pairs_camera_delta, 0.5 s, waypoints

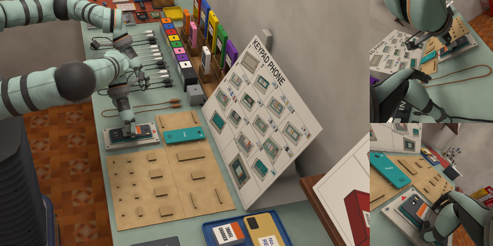R -159 27 1302, 5 74 67, 25 64 -72, 18, tips 14 18 91, 14 59 92, 6 38 53. L -167 -135 1418, -3 74 67, -75 -46 47, 81, tips 13 10 103, 18 -89 104, 3 -90 105. Base. Camera 922, 4 -74 -67

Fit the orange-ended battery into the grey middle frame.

R: position x=+0 y=-1 z=+0 grip=+2 thumb thumb_x=+0 thumb_y=-1 thumb_z=-1 index index_x=+0 index_y=+2 index_z=+0 middle middle_x=+0 middle_y=-1 middle_z=+6 | L: position x=+0 y=+0 z=+0 | base forward=+0 left=+0 turn_left=+0.0
